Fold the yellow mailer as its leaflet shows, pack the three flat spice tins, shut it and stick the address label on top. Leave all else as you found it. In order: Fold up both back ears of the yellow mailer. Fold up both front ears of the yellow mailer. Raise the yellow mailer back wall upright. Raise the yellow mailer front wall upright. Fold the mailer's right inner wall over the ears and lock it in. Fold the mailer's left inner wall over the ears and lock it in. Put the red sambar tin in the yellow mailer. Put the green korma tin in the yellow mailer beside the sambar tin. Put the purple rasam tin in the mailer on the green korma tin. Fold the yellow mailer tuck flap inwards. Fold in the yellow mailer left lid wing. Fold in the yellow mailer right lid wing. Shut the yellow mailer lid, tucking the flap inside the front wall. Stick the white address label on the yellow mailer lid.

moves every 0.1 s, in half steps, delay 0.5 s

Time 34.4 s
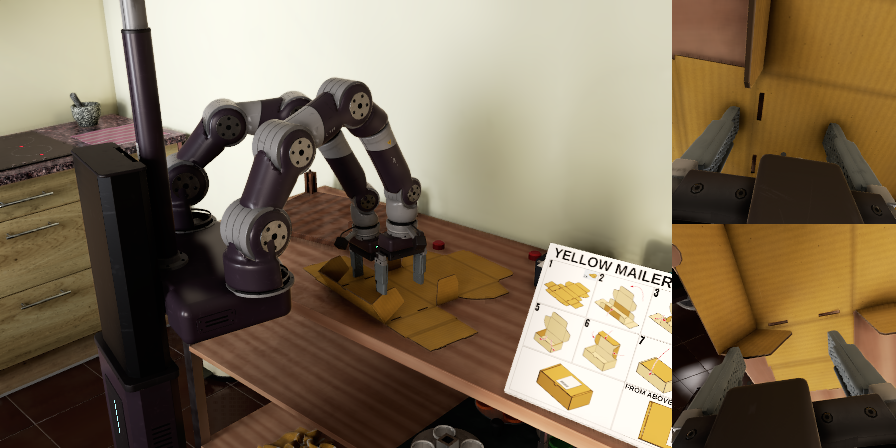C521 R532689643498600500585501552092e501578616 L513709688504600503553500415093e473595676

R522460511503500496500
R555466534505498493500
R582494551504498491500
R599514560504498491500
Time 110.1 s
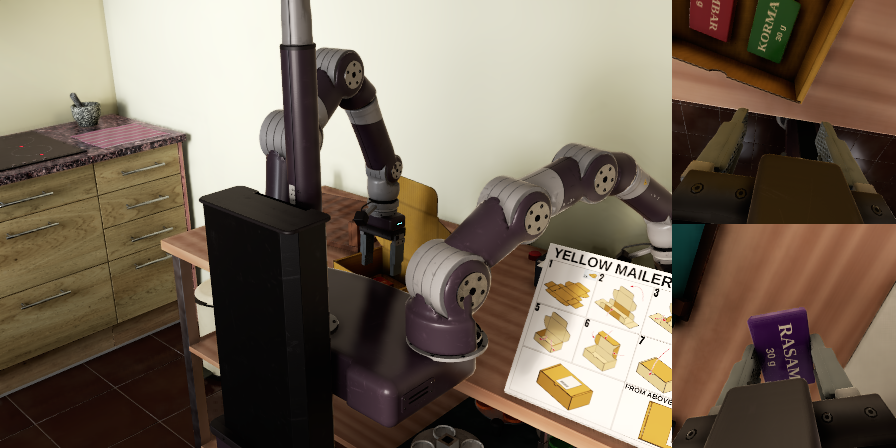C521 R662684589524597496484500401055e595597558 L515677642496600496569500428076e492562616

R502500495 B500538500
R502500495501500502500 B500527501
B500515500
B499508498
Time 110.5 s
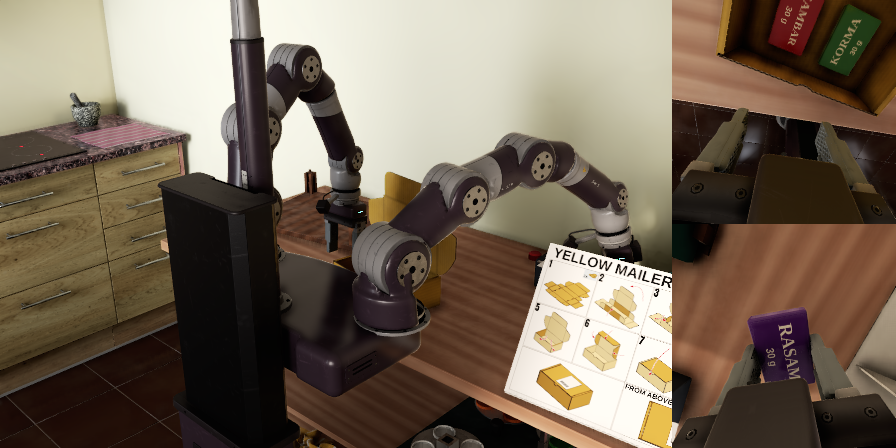C521 R640684611524597496484500401055e572597582 L493677664496600496569500428076e469562639

B498512493
R500498496 B497525486
B496540479
B496551473
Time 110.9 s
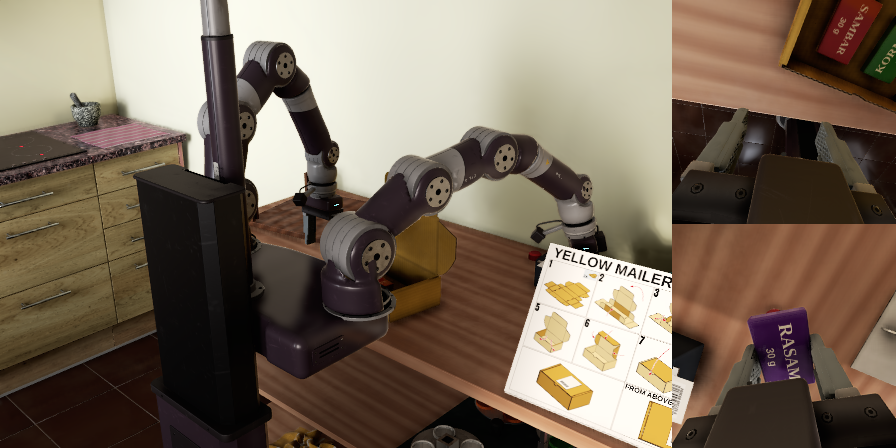C521 R630684621524597496484499401055e564597590 L484677674496600496569499428076e461562647

B495559468
B495563466
B494562466
B495558468
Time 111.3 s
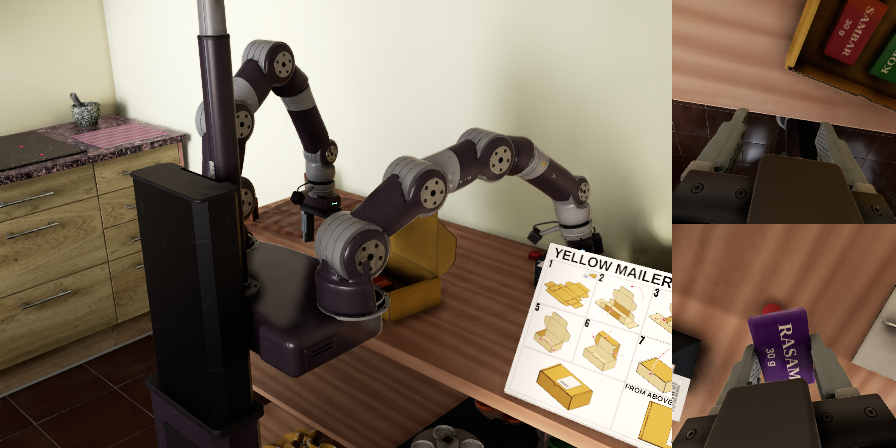C521 R628685620523597496482500402055e560597592 L483677676495600497568501426076e458562651

B496550473
B497539479
B497525486
hold
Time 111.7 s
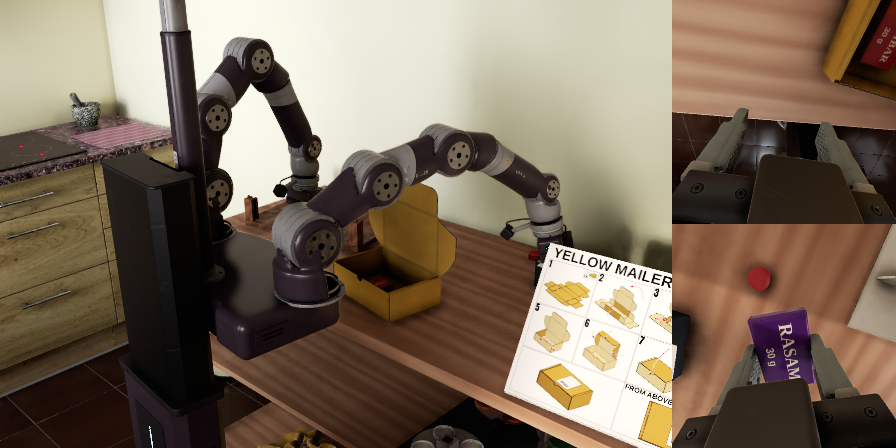C521 R612684623523597493474500404055e543597599 L473677691496600496561500421076e447562667

hold
hold
hold
hold
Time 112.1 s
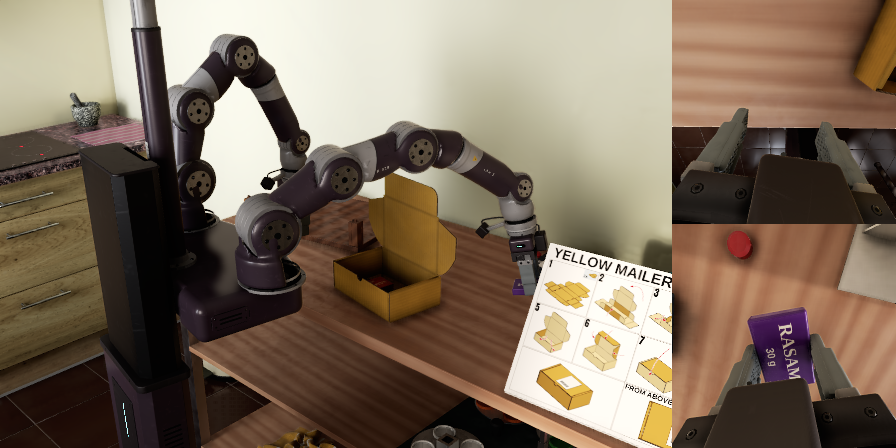C521 R599684625523597491466500406055e529598606 L466677704496600496554499416076e439562682

hold
hold
hold
hold
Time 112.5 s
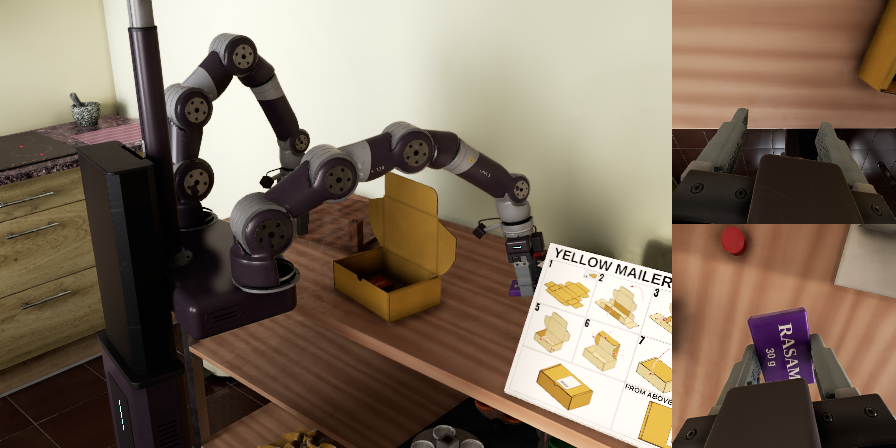C521 R599685623522597492465500406055e528598607 L466677704495600497553500415076e438562683

R457492492501488502500
R414484483499478503500
R391476479500474504500
R390478478499472507500
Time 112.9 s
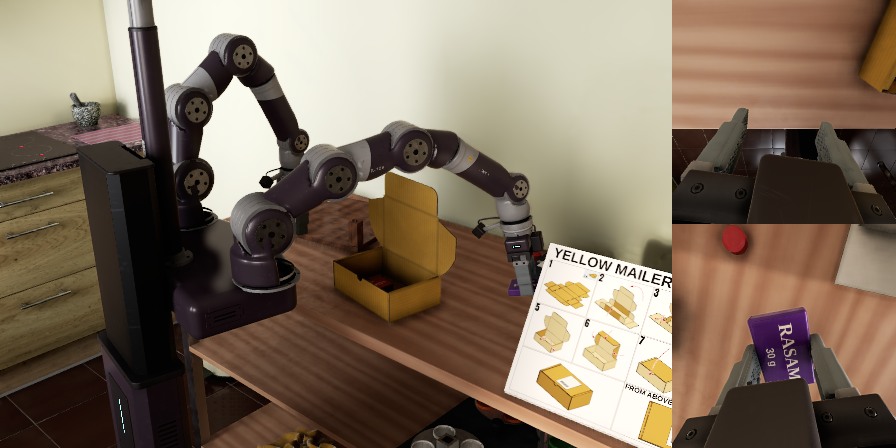C521 R598684624522597491465500406055e528597607 L465677705495600497553500415076e438562683

R393482478499472507500
R396484479499474507500
R394482480499472507500
R392484486499470507500
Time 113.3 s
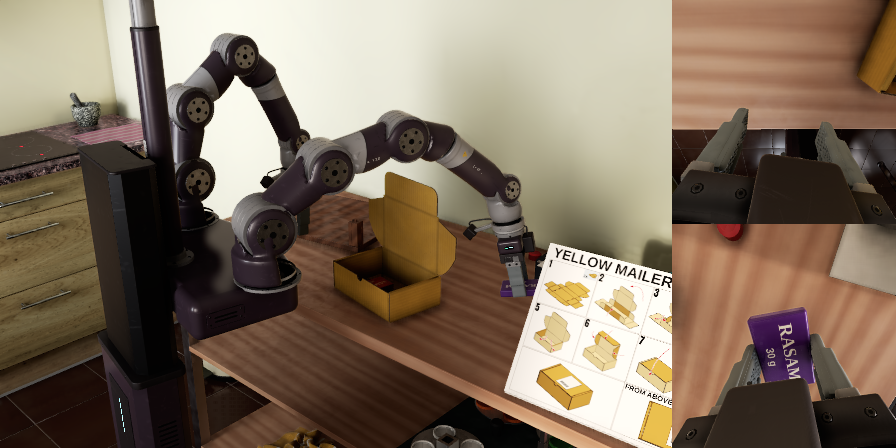C521 R588683622522597494474499403055e520585604 L466677705495600497553500415076e438562683

R396488509499468507500
R405494535498468508500
R423504564498468508500
R443510583499470507500
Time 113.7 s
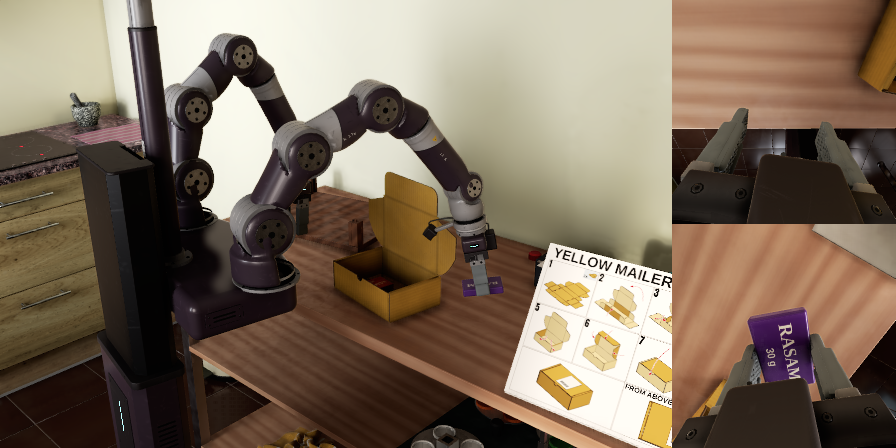C521 R566679618520598498494499400055e508571601 L466677705495600497553500415076e438562683

R451512595501470506500
R455512597501472506500
R456514599503472505500
R455514597503472505500
